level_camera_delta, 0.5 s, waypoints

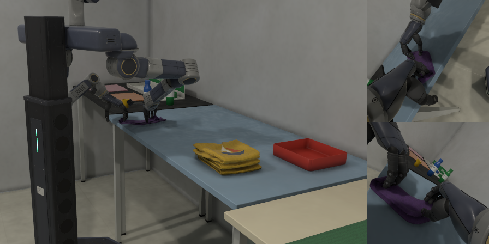R -182 539 2150, -5 90 42, -10 -43 90, 20, tips 15 29 125, 21 64 125, 4 65 125, -13 65 122, -28 67 109. L -341 545 2135, 7 100 0, -100 7 3, 70, tips 15 -4 124, 21 -89 126, 4 -90 126, -12 -90 122, -28 -90 109. Base. Camera 564, 1 25 97, 100 -2 0

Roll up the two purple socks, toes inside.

R500503499500500500508t499492501i500500500m500500500r500500499l500500500 L497500500500499500499t500500500i500500500r500500500l500499500 B500500500
